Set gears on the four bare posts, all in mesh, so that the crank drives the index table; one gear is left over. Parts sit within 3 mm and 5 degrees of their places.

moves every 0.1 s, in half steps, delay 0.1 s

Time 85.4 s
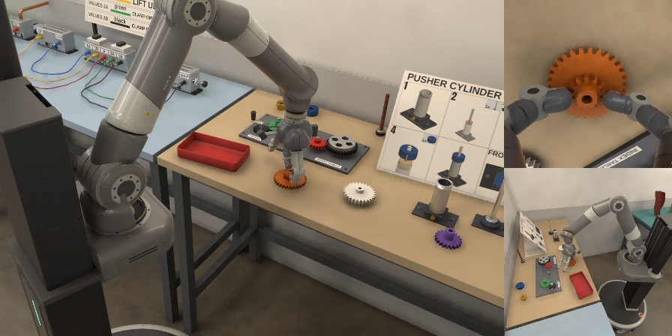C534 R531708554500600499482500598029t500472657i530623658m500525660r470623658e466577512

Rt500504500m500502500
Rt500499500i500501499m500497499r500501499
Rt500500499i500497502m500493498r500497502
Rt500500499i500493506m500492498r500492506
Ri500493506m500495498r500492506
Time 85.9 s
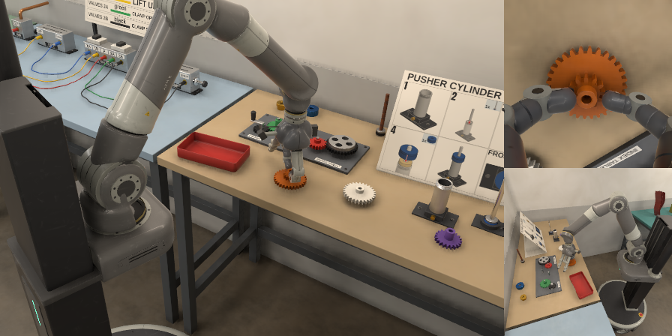C534 R531708554500600500482500598025t500475658i530622660m500523659r470622660e466577512

Rt500503499i500495504m500496499r500495503
Ri500495504r500499501
Ri500494504r500501500
Rt500503499m500496499r500501499
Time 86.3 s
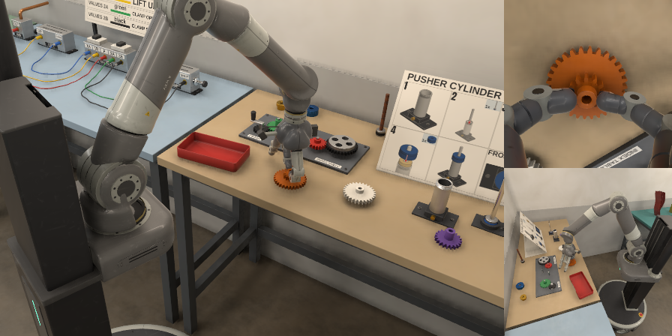C534 R531708554500600499482501598019t500477657i530613666m500519658r470608670e466577512

Ri500497502
Rt500503499i500495503r500497502
R500498500m500496499r500495503
R500496500t500504499
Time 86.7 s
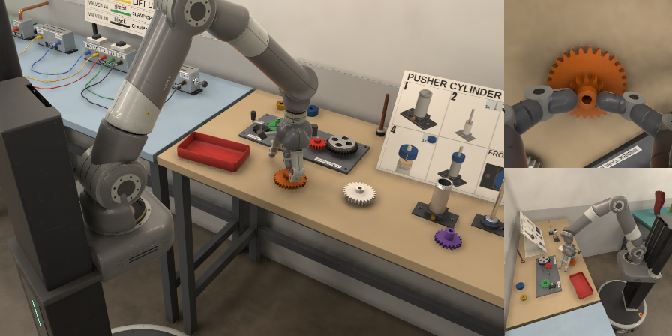C534 R531708554500600499482500598018t500477657i530607671m500518659r470608670e466577512

R500496500i500497502
R500496500i500497502m500495498r500498501
R500492500
R500488500i500499500m500494498r500497501
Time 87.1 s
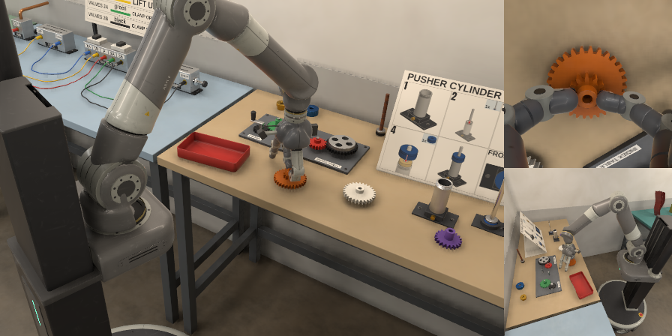C534 R531707554500600499482501598017t500478657i530603673m500519659r470603673e466577511

R500474500
R500456500r500497501
R500442500i500497501r500496502
R500440500
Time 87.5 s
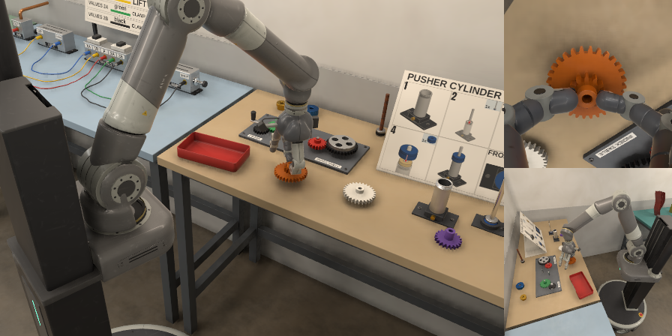C534 R531700554500600500482500598017t500478657i530602673m500518660r470599674e463575509

R500462500i500496502r500496502
Ri500496502
hold
hold
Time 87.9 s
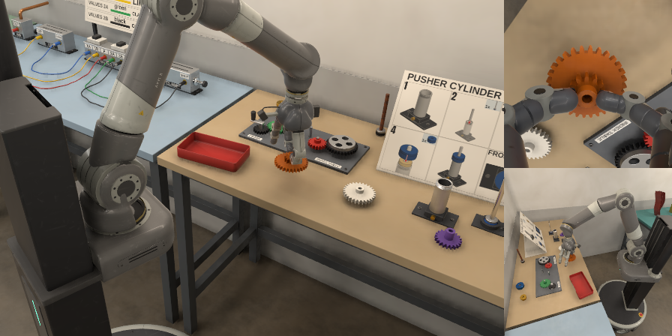C534 R531693554500600500482500598017t500478657i530597676m500518660r470596676e460573507

R503498520500506500500
R507496542500514500500
R508496555500522500500
R510496559500530500500
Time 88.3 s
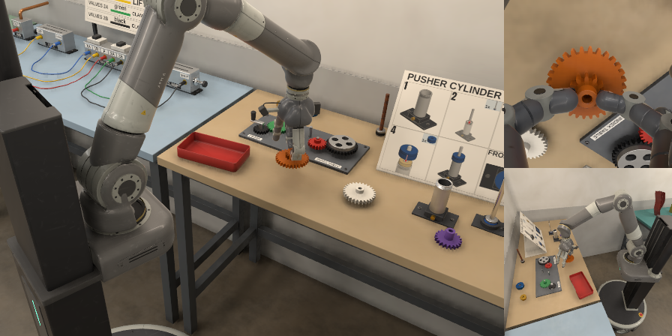C534 R532693560500600499490501599017t500478657i530596676m500518660r470595676e462575509

R511496561501534498500
R510498563501532498500
R510496563501532498500
R511494561500532500500
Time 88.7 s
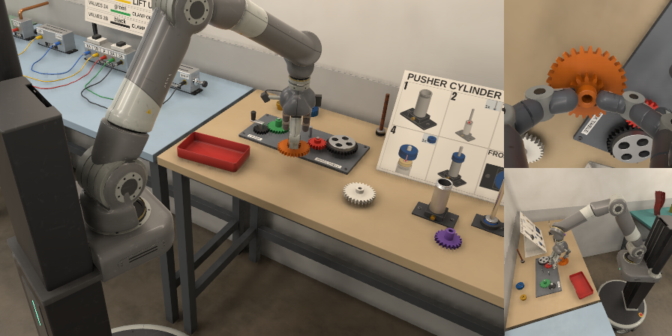C534 R534692574500600499515500599017t500478657i530596676m500518660r470595676e464579518

R511496561500530500500
R511498561501526498500
R508496552503516500500
R505496538
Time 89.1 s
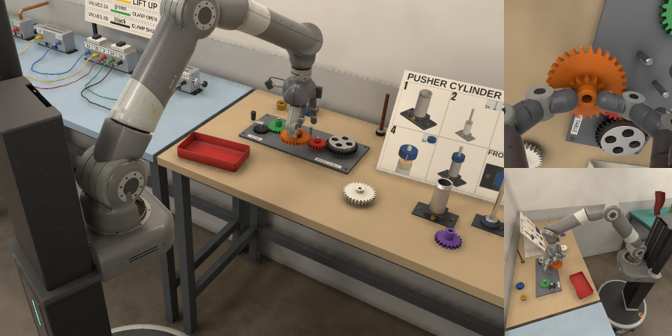C534 R536692588500600499536501593017t500478657i530596676m500518660r470595676e467585527

R503498520
hold
R500498500
hold
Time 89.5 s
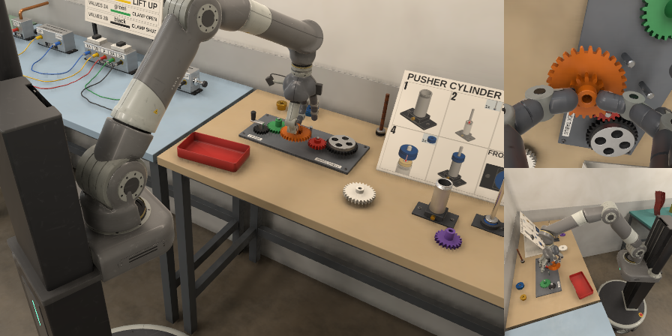C534 R537691592500600500537500593017t500478657i530596676m500518660r470595676e468588529

R500498503500502500500
R500498517500512500500
R500500532501522498500
R499502536501528498500
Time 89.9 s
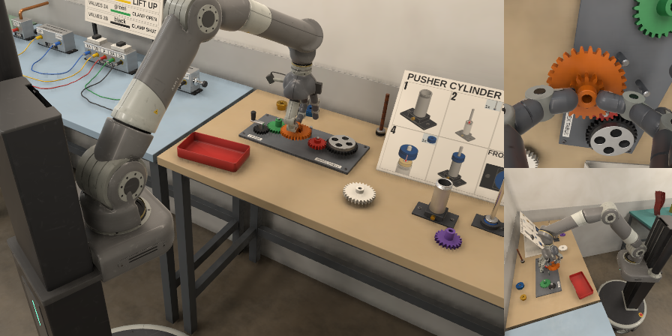C534 R537691594500600500543500590017t500478657i530596676m500518660r470595676e468588530

R498498538501532498500
R500498539503534500500
R500502539503532500500
R500508532501524498500t500503499i500499500m500494496r500499500
